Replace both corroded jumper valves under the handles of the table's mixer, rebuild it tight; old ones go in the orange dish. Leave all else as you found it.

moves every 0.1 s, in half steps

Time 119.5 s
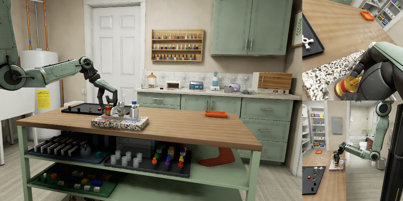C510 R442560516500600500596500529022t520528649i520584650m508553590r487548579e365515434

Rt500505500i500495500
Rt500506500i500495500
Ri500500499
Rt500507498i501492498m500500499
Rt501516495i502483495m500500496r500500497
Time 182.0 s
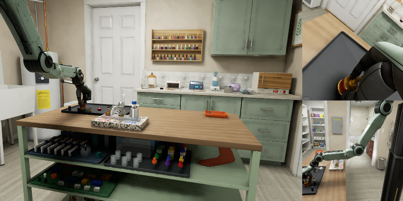C510 R378572593500600500518500598015t520532648i520579650m508553584r487549574e370500478

R513454484500494500500m500500496r500500497
R528448466500492500500m500500496r500501497
R547446448500490500500
R558454433500488500500m500500497r500501497
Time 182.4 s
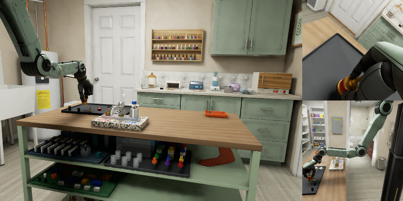C510 R386560584500600501511499599015t520532649i520579650m508553579r487550571e372504470

R563462426500488500500
R567470421497488500500m500501498r500501498
R567474421497486500500
R567478421498486501500m500501499r500502499
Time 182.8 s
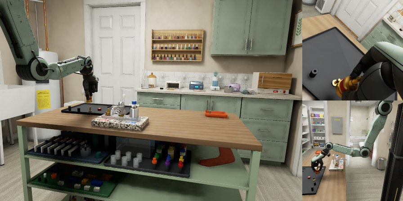C510 R400554567500600501501499600016t520532649i520579650m508554576r487551568e375508457

R569480420498488501500
R569482420497488500500
R569486420497488500500
R569488420500488500500
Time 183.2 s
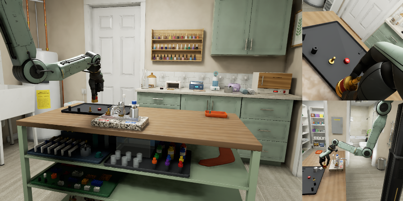C510 R414550550500600501492499600016t520532649i520579650m508554576r487552568e378510449

R569490420500488500500
R570492419497488500500
R570492419497486500500
R569496420497486500500
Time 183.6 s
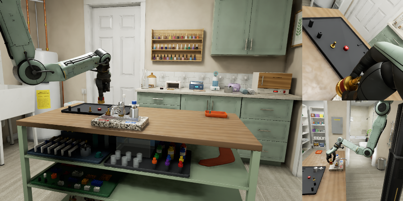C510 R427549534500600501484499599016t520532649i520579650m508554576r487552568e380511443

R569498420497488500500
R563506429497490500500
R550518443497492500500
R532526463497494500500
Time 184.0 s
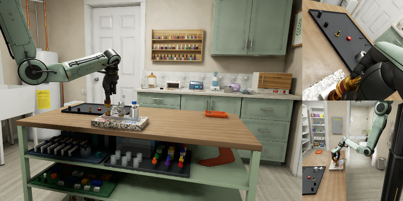C510 R441551518500600500475500597016t520532649i520579650m508554576r487552568e384510441

R514528485
R503522498
hold
R498500501500500500500
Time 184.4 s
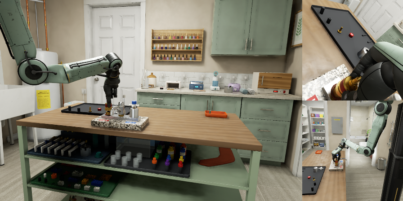C510 R442555517500600500474500597016t520532649i520579650m508554576r487552568e385510441

R500498500
hold
hold
R500500500
R500502500t500520494
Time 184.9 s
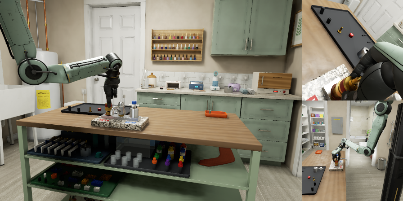C510 R442555517500600500474500597016t520532649i520579650m508554576r487552568e385510441

R500506500
R500508500
R500510500
R500510500
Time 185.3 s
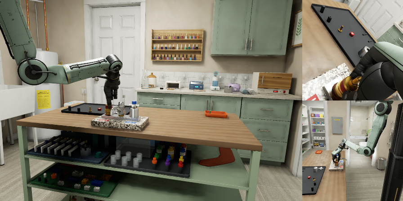C510 R442558517500600500474500597016t519532648i520579650m508554576r487552568e385510441

R500508500
R500508500
R500508500
R500506500
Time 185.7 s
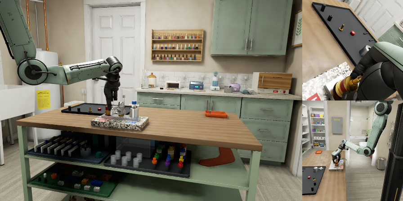C510 R442560517500600500474500597016t520532648i520579650m508554576r487552568e385510441

R500502500
hold
hold
R502500499500512500500
R502500499500526500500
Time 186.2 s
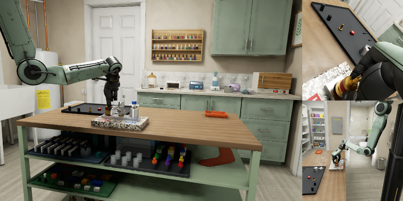C510 R442560517500600500478500597016t520532648i520579650m508554576r487552568e384510440

R502500499500542500500
R502500499500556500500
R500500497500564500500
R500500497500564497500
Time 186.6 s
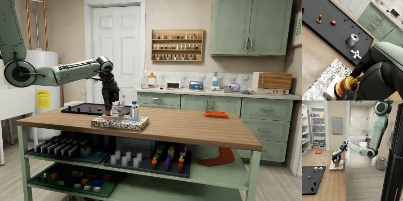C510 R442560517499600500517500599016t519532648i520579650m508554576r487552568e375512435

R500502497500562497500
R500502497500558500500
R500500497500556500500
R500500497500556500500
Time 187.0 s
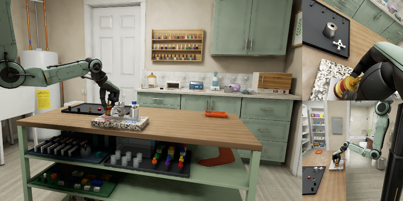C510 R442560517500600500558500581016t519532648i520579650m508554576r487552568e368513430

R500502497500554500500
R499500498500554500500
R499500498500556500500
R500502497500556500500
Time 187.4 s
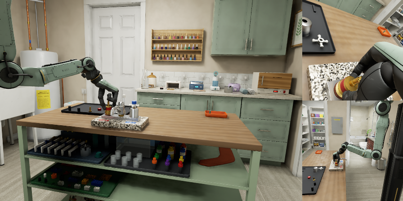C510 R442560516500600501586499551016t519532648i520579650m508554576r487552568e366513429

R499502498498552501500
R499500498498532501500
hold
hold
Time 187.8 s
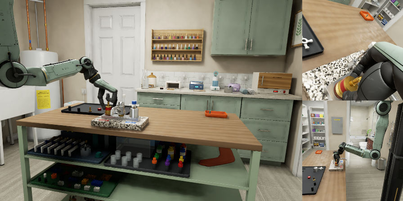C510 R442560516500600500596500528016t519532648i520579650m508554576r487552568e368513431

R500502500500498500500t501515497i502485496
R498502501500496500500t501505499i501495499
R497502502500490500500t500499500i500501500
R498502504500480500500
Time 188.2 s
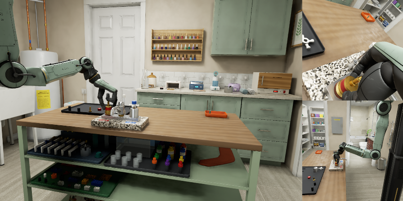C510 R442560516501600500595499530017t519532648i520580650m508554576r487552568e368513431

R500500503500464500500t500499500
R500500500500452500500t500499500i500501500
R500500500500446500500t500497500i500503500
R500498500500446500500t500495500i499506500m500499504r500498503
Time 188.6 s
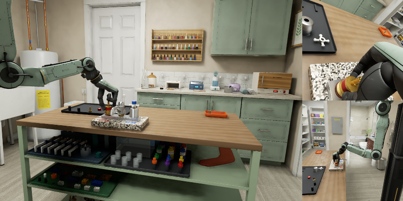C510 R442560517500600500579500561020t519530648i520583650m508554576r487552568e366513429

R500498500502446499500m500500507r500497507
R501498502503444500500r500497508
R500500500500444500500m500501506r500499507
R500500500500444500500m500500504r500500505
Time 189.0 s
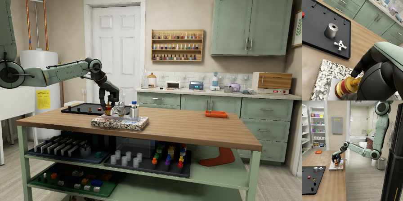C510 R442560517500600500552499585026t519526648i519588650m508554582r487549575e368513430

R500500500500442500500m500500505
R502500499500438500500m500500506r500500502
R500500500498434501500
R500500500498428501500m500499505
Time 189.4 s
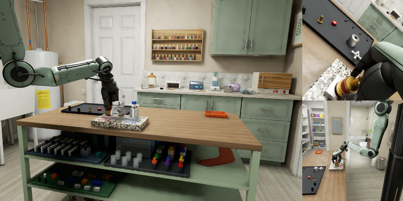C510 R442560517500600501509499600026t519525648i519588650m508553588r487549579e377512436

R500502500500422500500
R500502500500416500500
R498502501497412500500
R500502500497412500500m499500501
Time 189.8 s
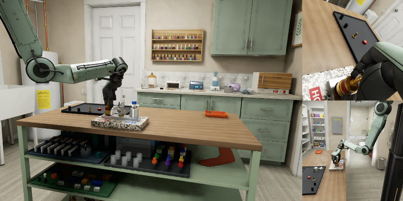C510 R442560517500600500443500582026t519525648i519588650m508552591r487549579e392508446

R500500500500412500500
R500498500500428500500
R498498501500462500500
Rm500501500
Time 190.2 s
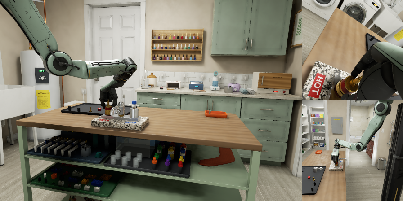C510 R442560517500600501411500545025t519525648i519588650m507552592r487549579e403501456

Rm500501499
hold
R502500499t500502501i500496500m500500498
Rt501504500i501494500
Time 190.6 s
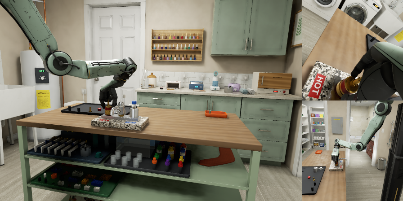C510 R442560517500600500411500545025t519525649i519587650m507553591r487549579e403501456

Rt501505500
Rt500505500i500494500
Rt500504500i500494500
Rt500504500i500497500
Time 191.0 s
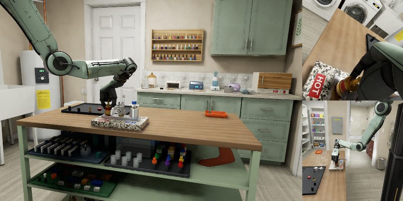C510 R442560517500600500411500545018t520530649i520582650m508553590r487549579e403501456

Rt500502499i500496499
R500500500500500500500t500508498i501490497m500500497r500500498
Rt501513497i502485496m500499496r500500496
Rt501515497i502484496
R500500497500508500500t501513497i502487497m500500496r500500497
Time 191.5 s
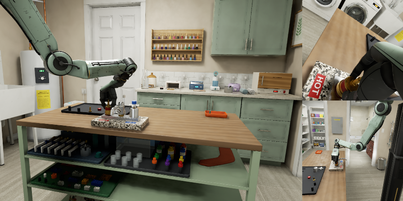C510 R442560517500600500411500545015t519532648i520580650m508552587r487549577e403501456

R500500497500528500500t501508498i501491498m500500496r500500497
R502500499500548500500t502509498i502489497m500500496r500500497
R500500500500568500500t502510498i502488497m500500496r500500497
R499500498500580500500t502512497i502486496m500500496r500501497
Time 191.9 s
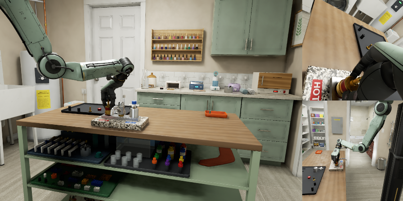C510 R442560517500600499430500572015t519532648i521580650m508552582r487549572e397506449

R499500498502584499500t502514497i502485496m500500496r500501497
R499500498502584499500m500500497r500501497
R499500498500582500500m500501497
R499500498500578500500r500501498
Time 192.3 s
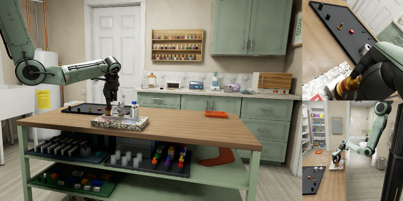C510 R442560517500600499486501599015t519532648i521580650m508553577r487550569e381511439

R499500498502574499500
R499500498502570499500
R499500498502564499500
R498500501502558499500
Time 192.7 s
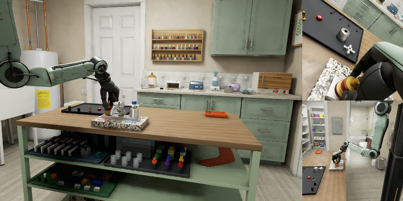C510 R442560517500600500537500593015t520532648i521580650m508553576r487551568e370513432

R498500501500556500500
R498500501500556500500
R498500501499556498500
R498500501499554498500
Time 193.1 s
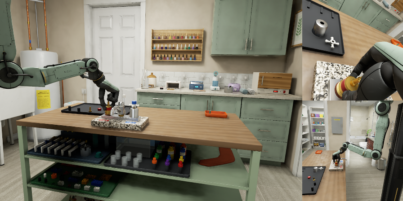C510 R442560517500600500572500570015t519532648i521580650m508553576r487551568e367513429

R498500501500554500500
R500500500500556500500
R500500500500556500500
R498500501499538498500
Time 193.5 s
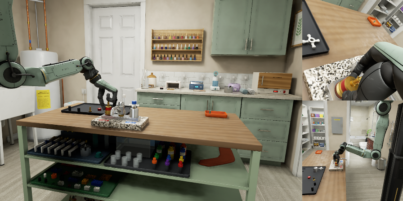C510 R442560517500600501594500534015t519532649i521580650m508553576r487551568e368513431

R498500501499516498500
Rt502512497i501487497m500501499r499501500
Rt503507498i501491498
Rt502504499i501494499
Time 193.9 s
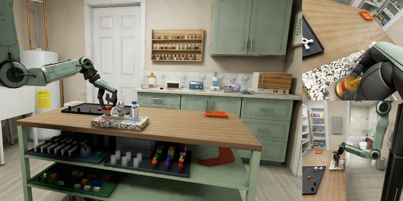C510 R442560517501600500596499528016t520532648i520580650m508554575r486552568e368513432

R500500500500498500500t500502500i500497500m500500501r501500500
R500500500500496500500t499500500i501500500m500499501r501499500
R500500500500490500500i500500499
R500500500500484500500t499500500i500501500
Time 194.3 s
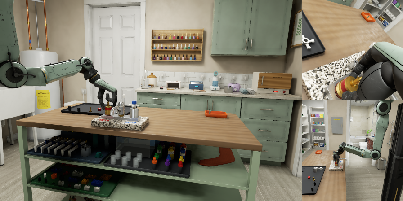C510 R442560517501600500595499531018t519531649i521581650m508553576r487551568e368513431

R500500500500470500500t500499500i500501500
R500500500500454500500t500498500i500502500
R500500500500446500500t500494500i499505500m500500502r500499502
R500500500500444500500t500495500m500499507r500499506
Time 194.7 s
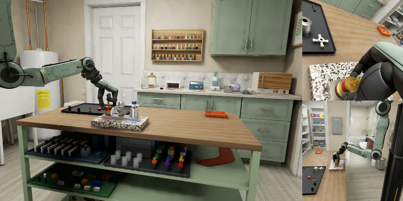C510 R442560517500600500581500559021t519528649i520584650m508553577r487551568e366513429

R500498500500446500500m500498509r500498509
R502498499502446499500m500500509
R502500499500444500500m500501507r500499506
R500500500500444500500m500501505
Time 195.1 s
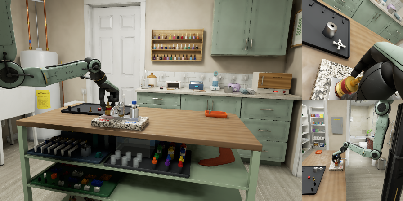C510 R442560517501600500550500587026t519525649i519587650m508552587r487548577e368513430

R500500500500442500500
R500502500500438500500
R500502500498434501500
R500502500498430501500
